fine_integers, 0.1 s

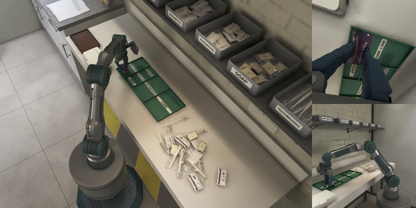R 475 425 49, 7 1 -100, 100 0 7, 25. Base. Camera -77 -768 1422, 33 48 -81, 83 -56 0
47510,42516,4911,21870,21842,876,2480,0,0,0

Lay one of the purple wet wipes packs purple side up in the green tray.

47553,42535,3185,21955,21952,797,2379,1,-21,1
